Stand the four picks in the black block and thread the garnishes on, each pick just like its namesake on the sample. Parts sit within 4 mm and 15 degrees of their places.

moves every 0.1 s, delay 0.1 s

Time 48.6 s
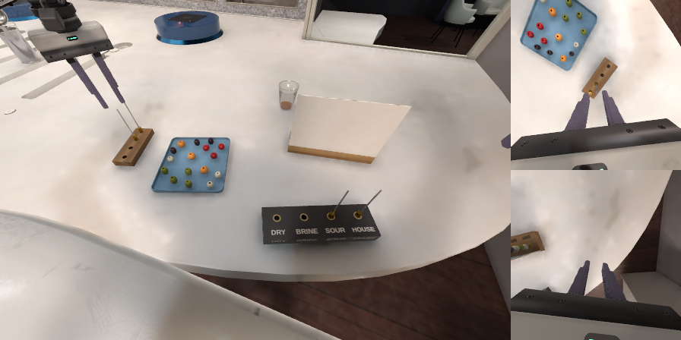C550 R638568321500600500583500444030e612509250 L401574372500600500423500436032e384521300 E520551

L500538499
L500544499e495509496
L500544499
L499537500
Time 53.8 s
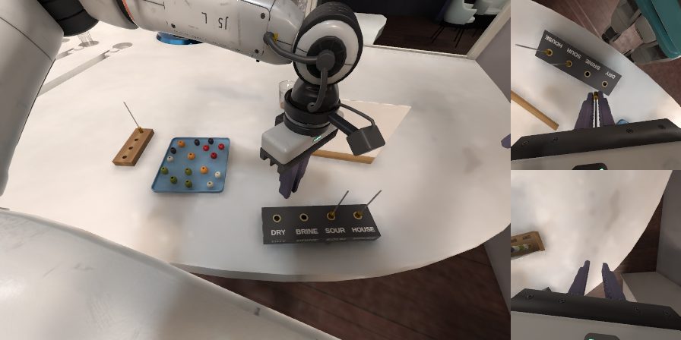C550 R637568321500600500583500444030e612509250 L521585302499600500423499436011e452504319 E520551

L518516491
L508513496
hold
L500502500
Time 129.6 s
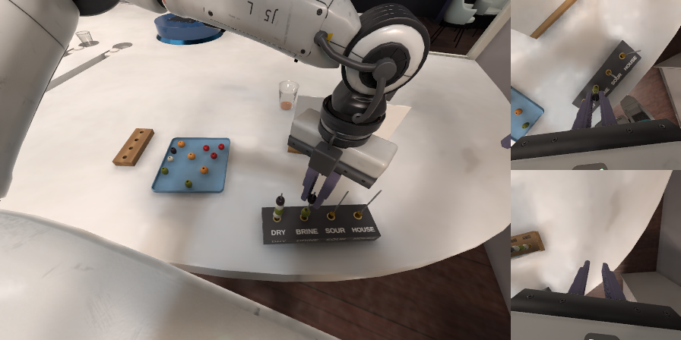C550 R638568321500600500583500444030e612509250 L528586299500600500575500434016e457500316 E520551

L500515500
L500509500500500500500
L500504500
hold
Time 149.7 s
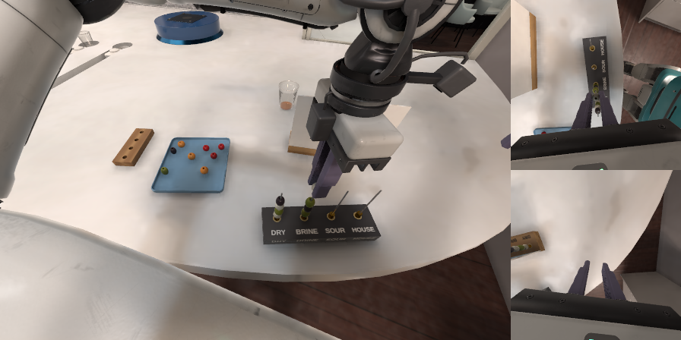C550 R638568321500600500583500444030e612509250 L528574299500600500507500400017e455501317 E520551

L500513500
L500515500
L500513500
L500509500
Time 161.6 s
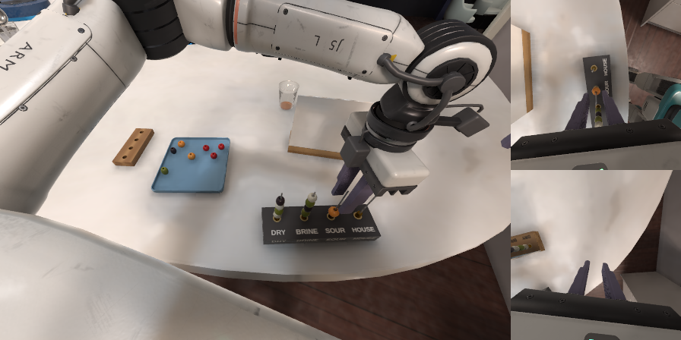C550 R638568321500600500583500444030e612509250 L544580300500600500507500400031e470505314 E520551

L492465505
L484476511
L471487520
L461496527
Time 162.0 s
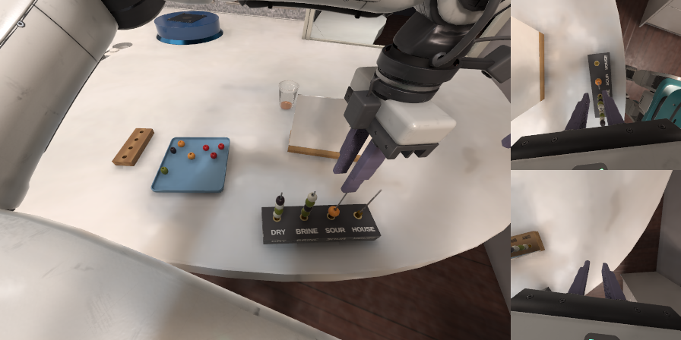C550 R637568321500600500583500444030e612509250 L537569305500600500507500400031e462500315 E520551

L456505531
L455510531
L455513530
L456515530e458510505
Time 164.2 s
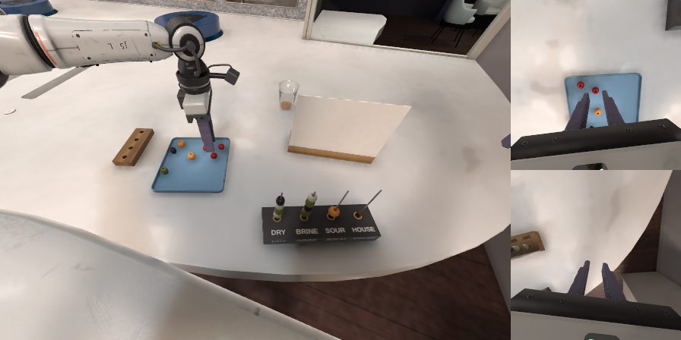C550 R638568321500600500583500444030e612509250 L467596354500600500507500400031e403521315 E520551

L501508500
L501515501
L501519501
L500519500
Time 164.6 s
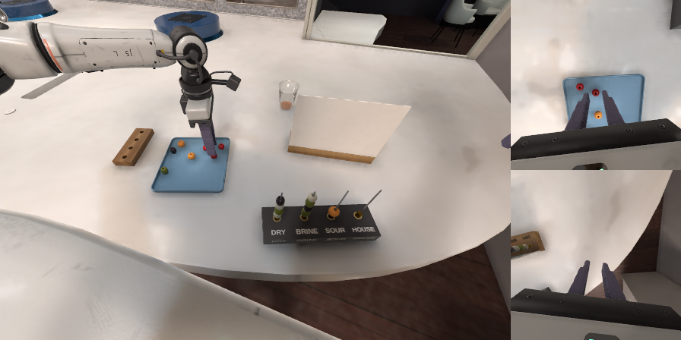C550 R638568321500600500583500444030e612509250 L467601354500600500507500400031e404523316 E520551

L500517500
L500513500
L500509500
hold
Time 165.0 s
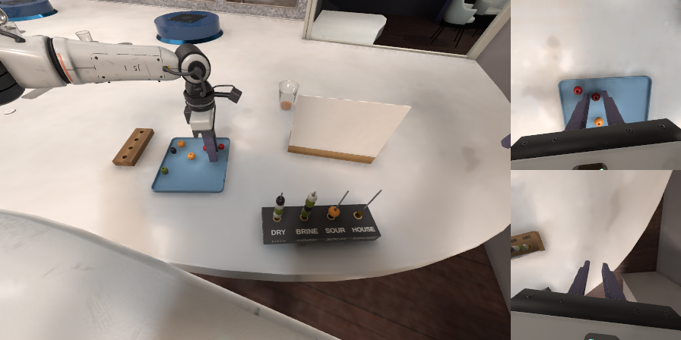C550 R638568321500600500583500444030e612509250 L467607354500600500507500400031e404525316 E520551

hold
L500500500
hold
L500500500500500499484
hold
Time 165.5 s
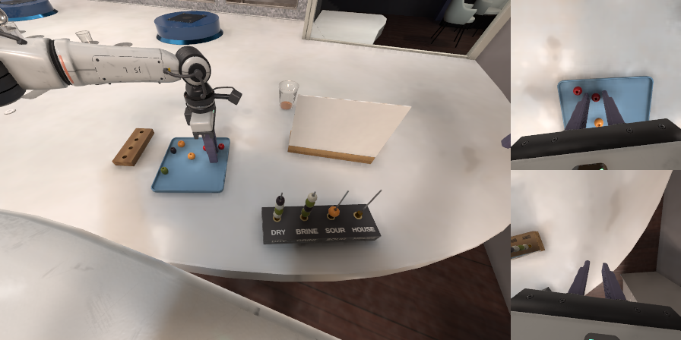C550 R638568321500600500583500444030e612509250 L467607354500600500507500400031e404525316 E520551

hold
hold
hold
hold
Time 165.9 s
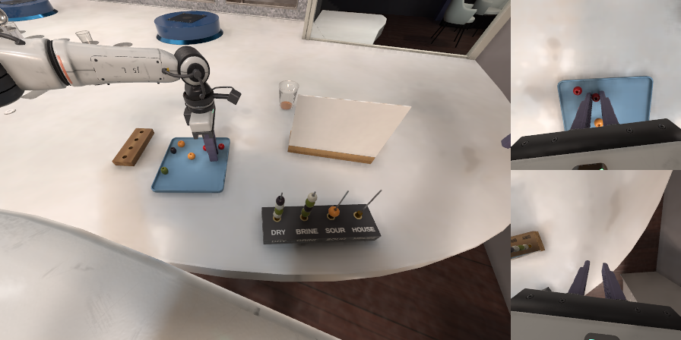C550 R638568321500600500583500444030e612509250 L467607354501600500507500400018e404525316 E520551

hold
L500500500500500500496
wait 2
L500494500
L500485500
L503475498
L509469494
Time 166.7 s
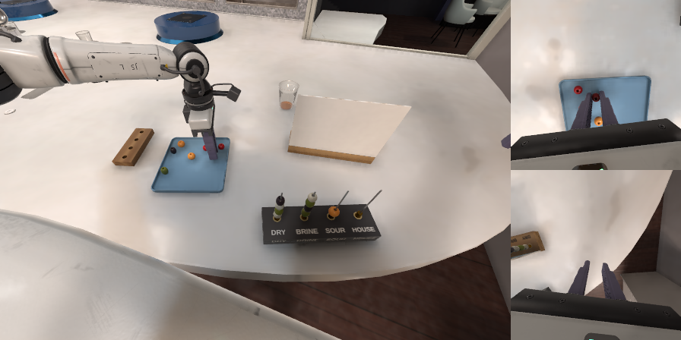C550 R638568321500600500583500444030e612509250 L467603354501600500507500400018e403523315 E520551

L521468485e511484503
L533471477e519481506
L540475472
L543479470
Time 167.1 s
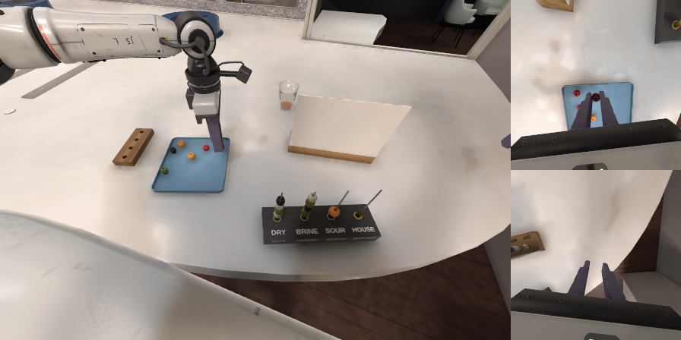C550 R638568321500600500583500444030e612509250 L478590346500600500507500400018e410516317 E520551

L543481470
L543480469
L543480469
L544481470e539481502
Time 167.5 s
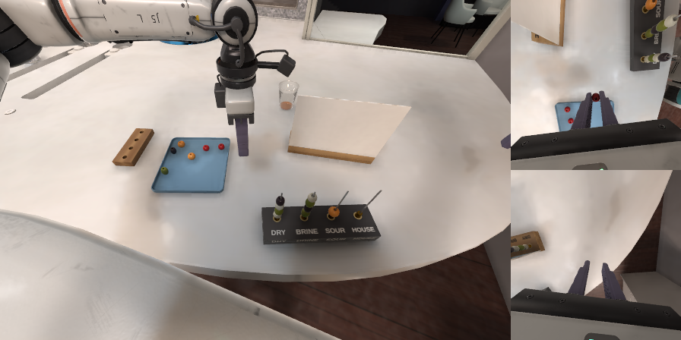C550 R638568321500600500583500444030e612509250 L497581333500600500507500400018e425511320 E520551

L544481470499500500500e541482500
L543481470
L543481470
L544483469
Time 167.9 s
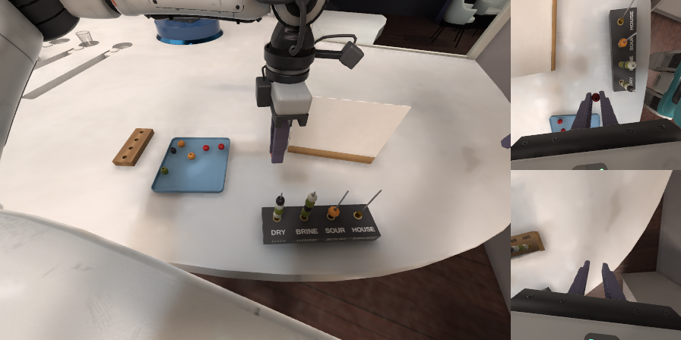C550 R638568321500600500583500444030e612509250 L516573319499600500508500400018e443503319 E520551

L545487468
L544490469
L539493473
L532496478
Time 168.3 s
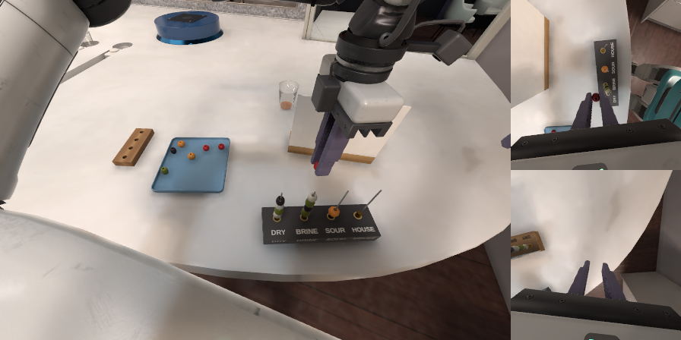C550 R638568321500600500583500444030e612509250 L534567305499600500507500400018e462500315 E520551

L522498485
L514498491
L506499495
hold
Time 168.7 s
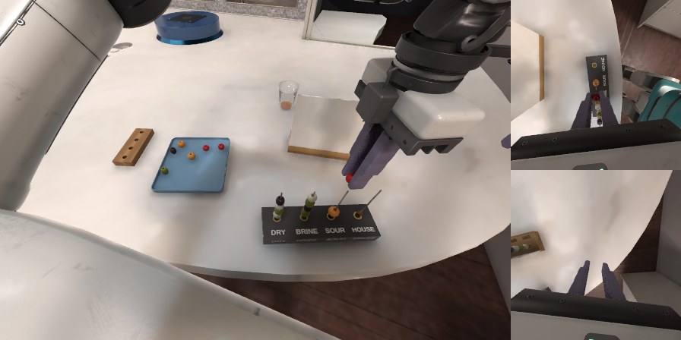C550 R638568321500600500583500444030e612509250 L543566299500600499508500400018e469500312 E520551

L500500500
hold
hold
hold
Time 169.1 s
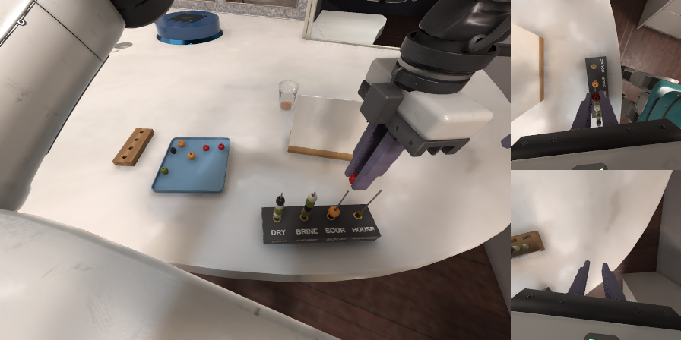C550 R638568321500600500583500444030e612509250 L543566299500600499507499400018e469500312 E520551

hold
L501506501
L501511501
L502515501
L501516501501500500500
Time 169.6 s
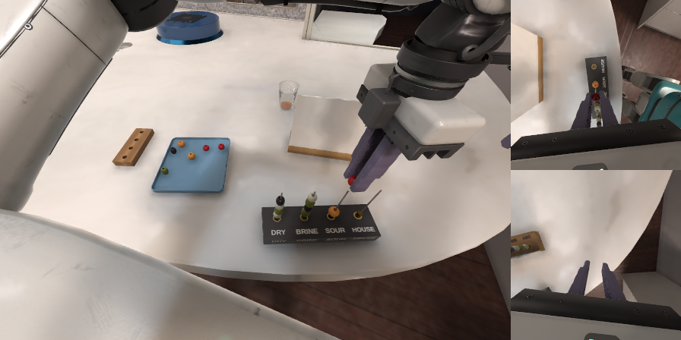C550 R638568321500600500583500444030e612509250 L544569299500600499507499400018e470502312 E520551

L501514500e502502500
L500512500
L500514500
L500519501
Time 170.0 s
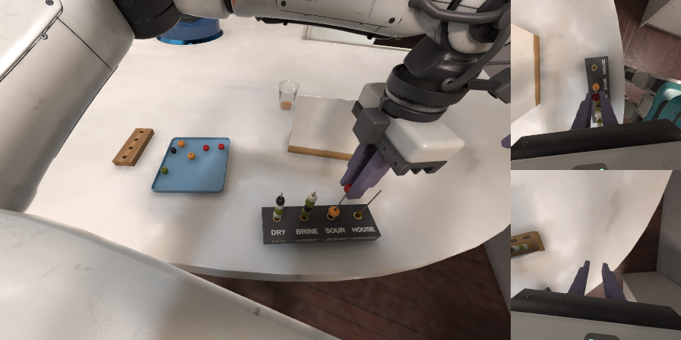C550 R638568321500600500583500444030e612509250 L544575300500600500507500400018e470504313 E520551

L500524500
L500527500
L499526500
L500521500
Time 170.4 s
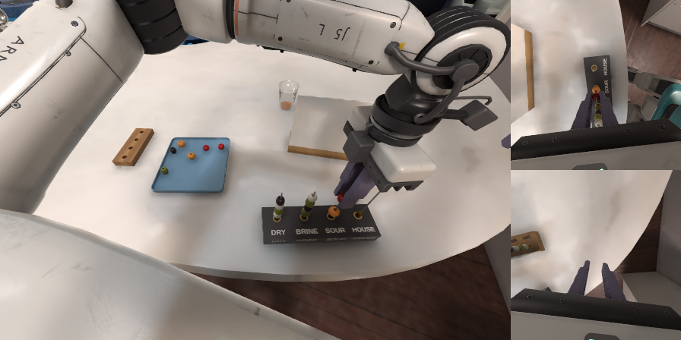C550 R638568321500600500583500444030e612509250 L544586300500600500507500400018e471509315 E520551

L500515500
L500510500
hold
hold
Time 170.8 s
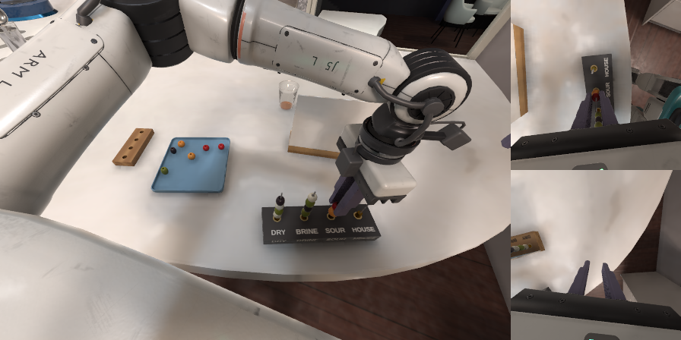C550 R638568321500600500583500444030e612509250 L544592300500600500507500400018e472511315 E520551

hold
L500500500500500500513
hold
hold
hold
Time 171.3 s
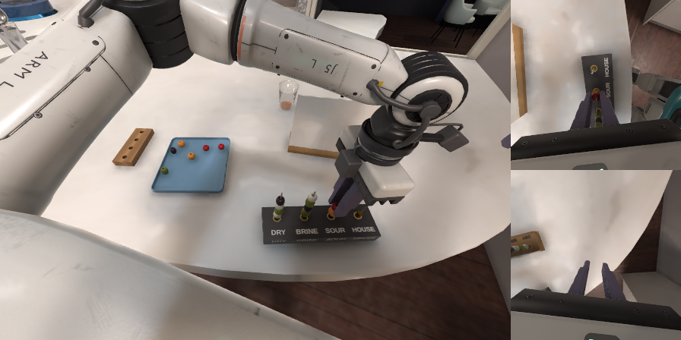C550 R638568321500600500583500444030e612509250 L544592300500600500507500400031e472511315 E520551

hold
hold
L500494500500500500503
L500485500
L500472501
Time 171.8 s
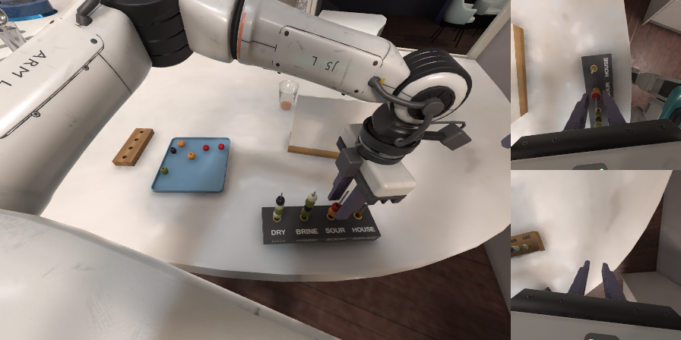C550 R638568321500600500583500444030e612509250 L544589300500600500507500400034e471510315 E520551

L500463500
L500461500
L497464502
L486473508
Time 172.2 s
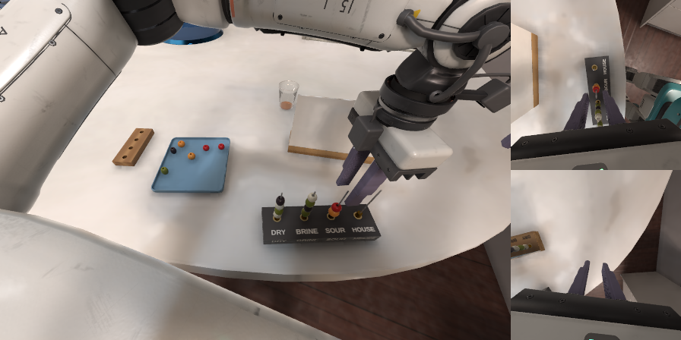C550 R638568321500600500583500444030e612509250 L543573300500600500507500400034e469503313 E520551

L474482514
L463492521e463494509
L456499525
L453505526
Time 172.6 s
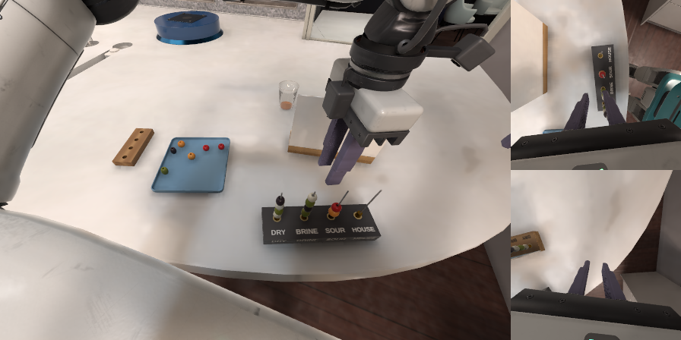C550 R638568321500600500583500444030e612509250 L529569309500600500507500400034e454500317 E520551

L453508526
L453511526
L453513526
L454514526
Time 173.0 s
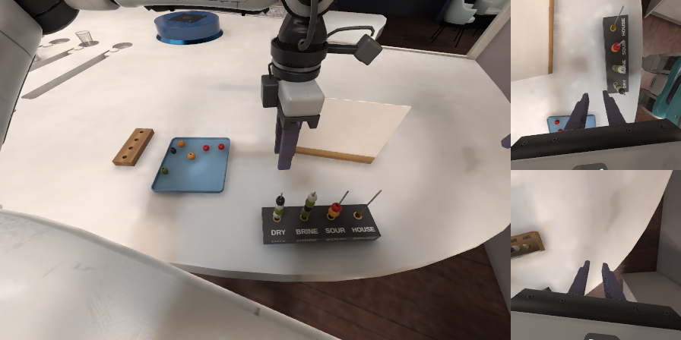C550 R638568321500600500583500444030e612509250 L508573320501600500507500400034e433505320 E520551

L454514525e459510496
L454514525
L455514526
L455515526
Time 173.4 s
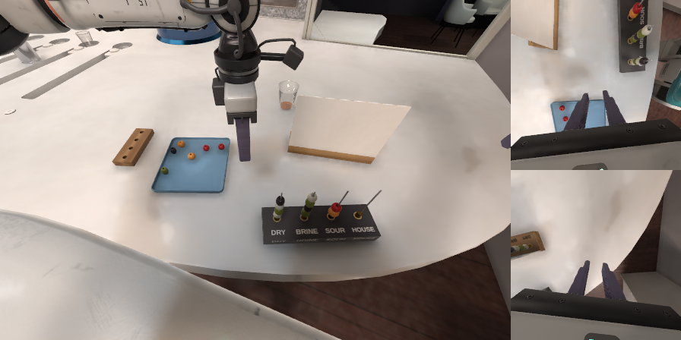C550 R638568321500600500583500444030e612509250 L488579332501600500507500400034e414511318 E520551

L454514526
L454514525
L454514525e472510486
L455514526
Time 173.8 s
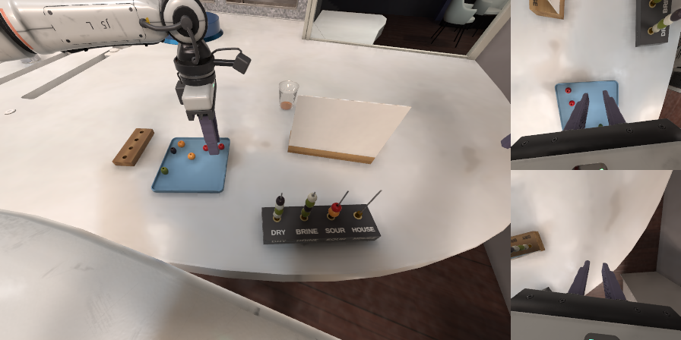C550 R638568321500600500583500444030e612509250 L468586343500600500507500400034e400517312 E520551

L457514525
L463516521
L471516516
L482513510
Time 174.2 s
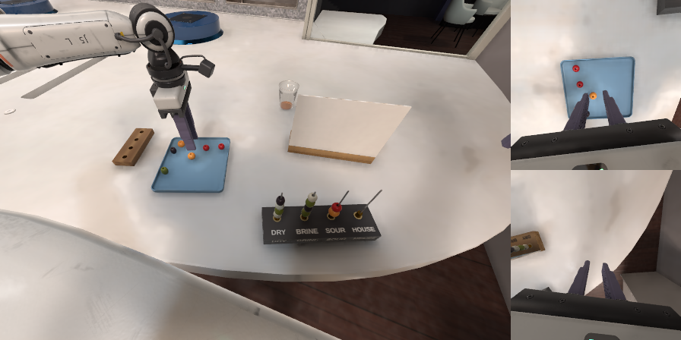C550 R638568321500600500583500444030e612509250 L452592352500600500507500400034e392522308 E520551

L491510505
L497506502
hold
hold
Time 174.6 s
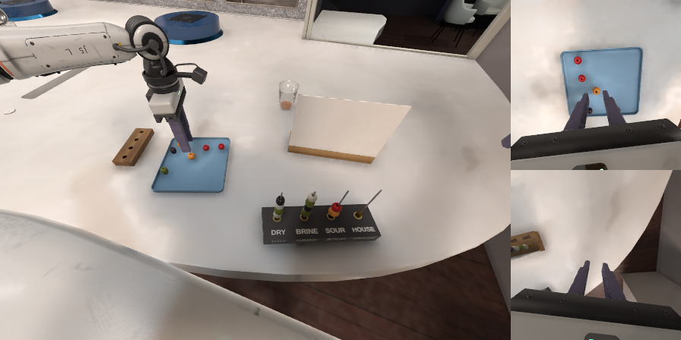C550 R638568321500600500583500444030e612509250 L450595354500600500507500400034e391523307 E520551

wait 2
L500504500
L500509499
L500515499
L500519499
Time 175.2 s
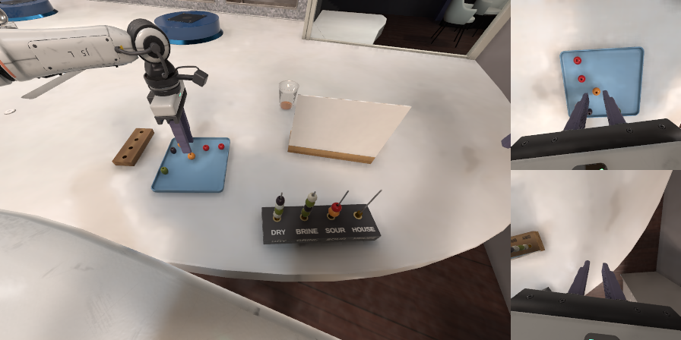C550 R638568321500600500583500444030e612509250 L450598353500600500507500400034e391524307 E520551

L500520500
L500518500
L500513500
L500508500
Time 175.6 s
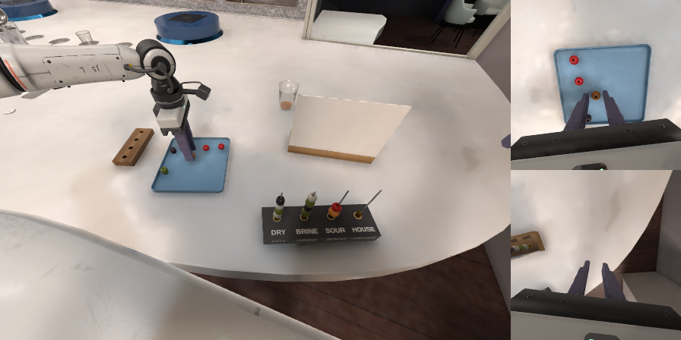C550 R638568321500600500583500444030e612509250 L450606353500600500507500400034e391527308 E520551

L500504500
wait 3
L500500500500500500483
hold
hold
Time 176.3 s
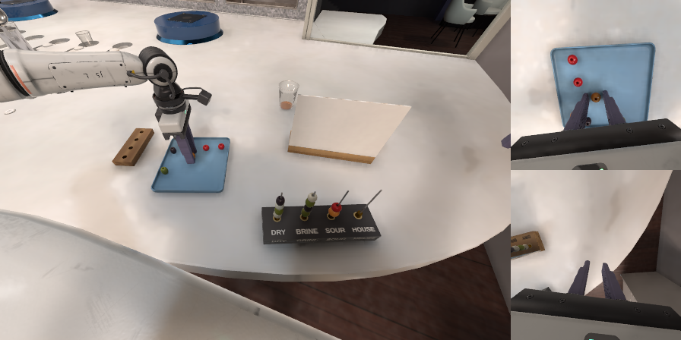C550 R638568321500600500583500444030e612509250 L450607353500600500507500400034e392527308 E520551

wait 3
L500500500500500500494
hold
hold
L500494500e501494500
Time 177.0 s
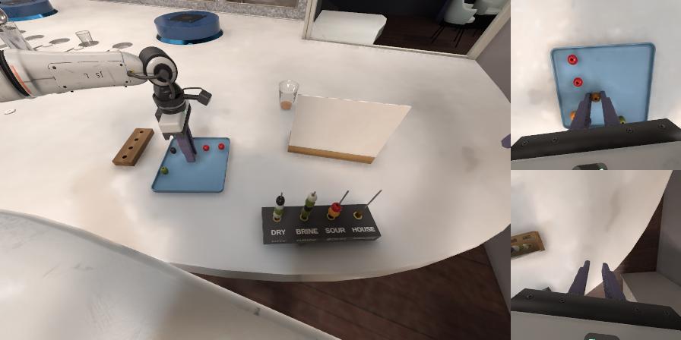C550 R638568321500600500583500444030e612509250 L450607353500600500507500400023e392527308 E520551

L500487500
L502478499
L506472496
L518470490
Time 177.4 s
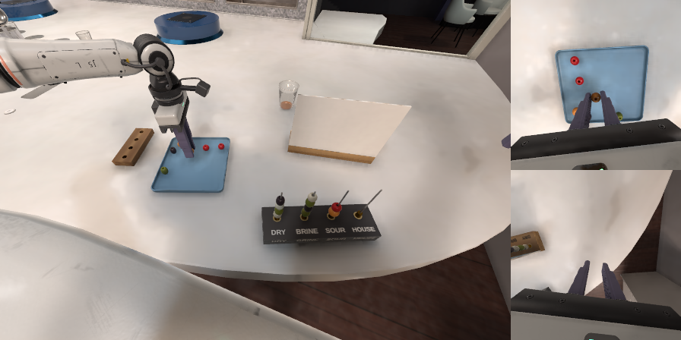C550 R638568321500600500583500444030e612509250 L451599353500600500507500400023e391524307 E520551

L530473483
L539477478
L542481476
L543483476e525485513
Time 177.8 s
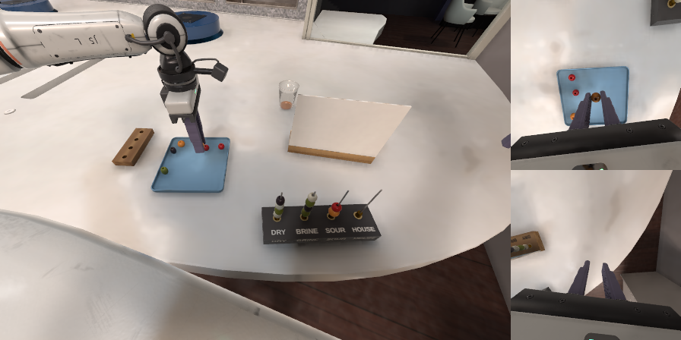C550 R638568321500600500583500444030e612509250 L467588344499600501507501400023e399519312 E520551

L543484476e529484513
L544484475e530485512
L544484475e533485511
L544484475
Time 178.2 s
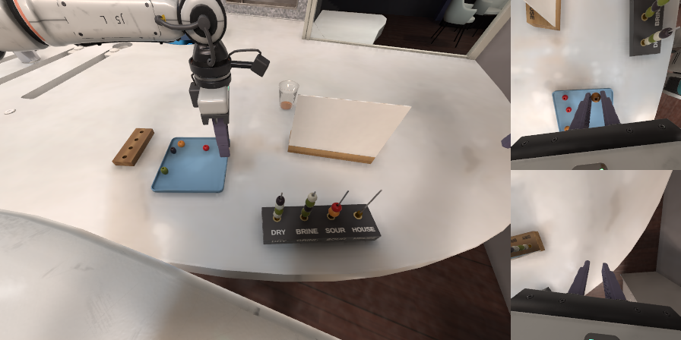C550 R638568321500600500583500444030e612509250 L485581333499600500507501400023e412512317 E520551

L544484476
L544484476
L543484475
L543484476
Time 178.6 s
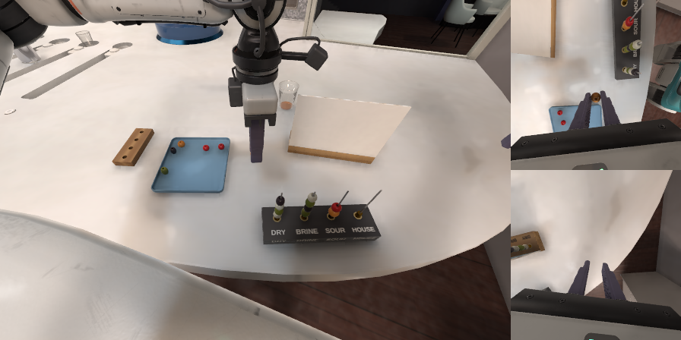C550 R638568321500600500583500444030e612509250 L504574322499600500508500400023e430506320 E520551

L544485476e542484497
L545487475
L545489475
L544492475
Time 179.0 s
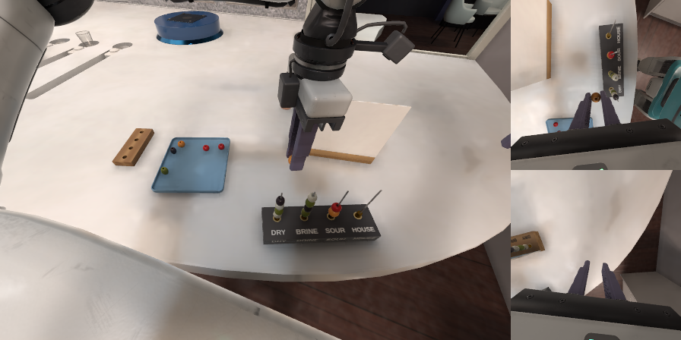C550 R638568321500600500583500444030e612509250 L524568311499600500507500400023e450500318 E520551

L543494476
L538495479
L530497483
L520498488
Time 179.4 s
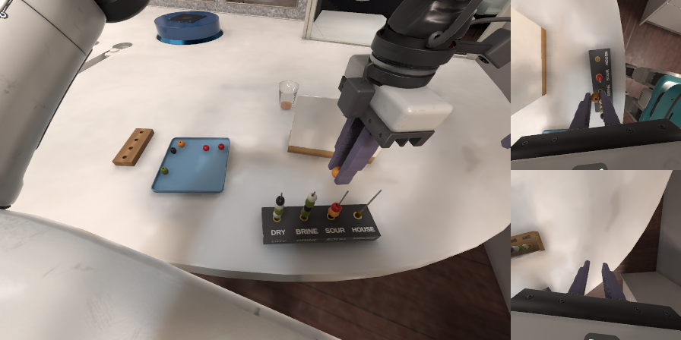C550 R637568321500600500583500444030e612509250 L540566301499600500507500400023e466499313 E520551

L512499493
L506499497
hold
hold
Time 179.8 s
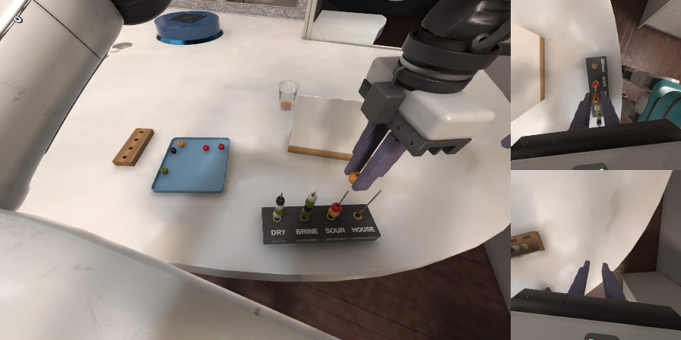C550 R638568321500600500583500444030e612509250 L543566299500600500507500400023e469499311 E520551

hold
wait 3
L500506500
L501512500
L502516501
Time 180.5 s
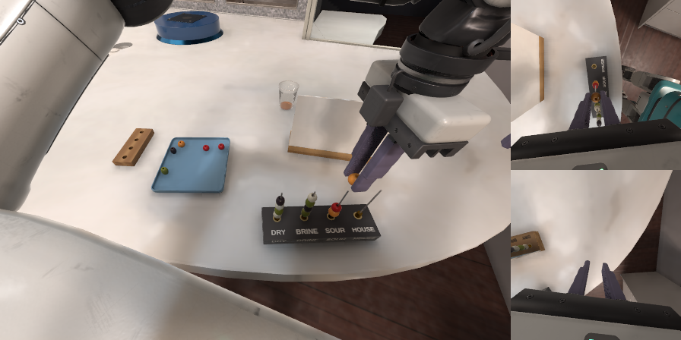C550 R638568321500600500583500444030e612509250 L543568299500600500507500400023e469500312 E520551

L502517501
L501516500
L500513500
L499516500
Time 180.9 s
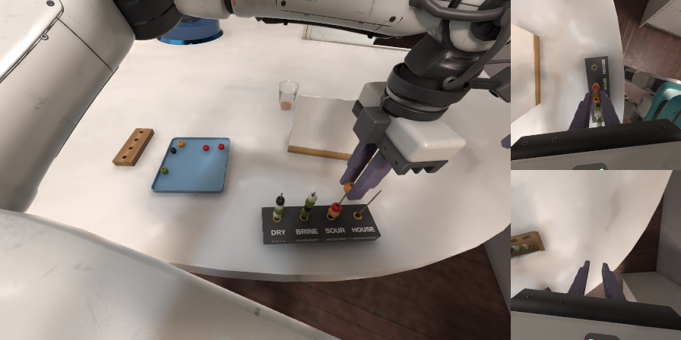C550 R638568321500600500583500444030e612509250 L544575299500600500507500400023e470503313 E520551

L500522500
L500524500499500500500
L500523500
L500517500
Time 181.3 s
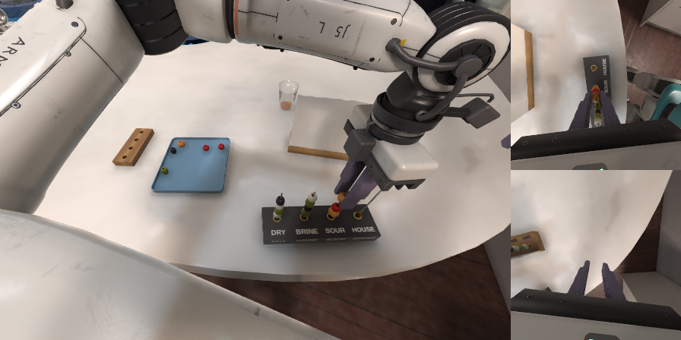C550 R638568321500600500583500444030e612509250 L544585299500600499507499400023e471508315 E520551

L500511500
L500505500
hold
hold
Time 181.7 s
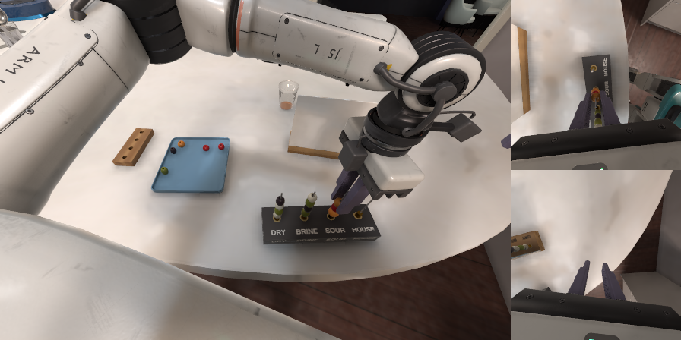C550 R638568321500600500583500444030e612509250 L544588299500600499507499400023e471510315 E520551

L500500500500500500512
hold
hold
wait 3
L500494500500500500497e499493498
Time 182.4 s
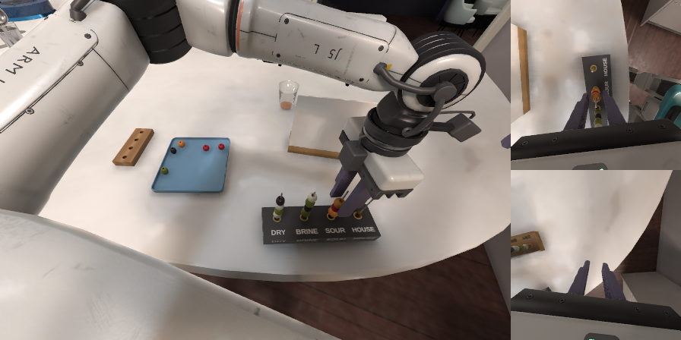C550 R638568321500600500583500444030e612509250 L544588299500600499507499400035e471510315 E520551

L500486500
L500474500
L499466500
L497466503
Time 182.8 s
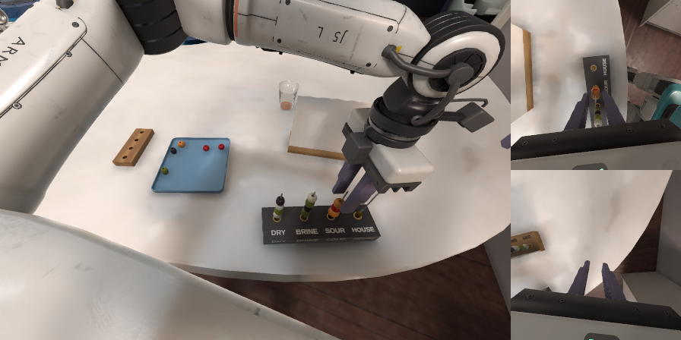C550 R638569321500600500583500444030e612509250 L544580299500600500507500400032e470504313 E520551

L493471506
L482481516500500500500
L472491525
L465500531
